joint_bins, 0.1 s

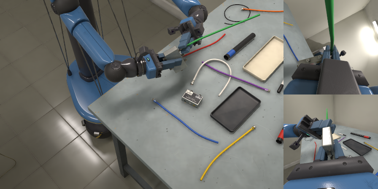R joints 15 3 78 89 -70 79, 557 -124 175, 56 82 -7, 83 -56 4, 24. L joints -15 16 60 108 -61 -57, 571 -106 225, 30 -94 15, -60 -6 80, 10. Torso joints 775. Base. Camera 876 -720 932, -35 44 -83, 79 61 -1

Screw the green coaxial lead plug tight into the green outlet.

128 128 128 128 128 128 2 128 128 128 128 128 128 58 128 128 128 128
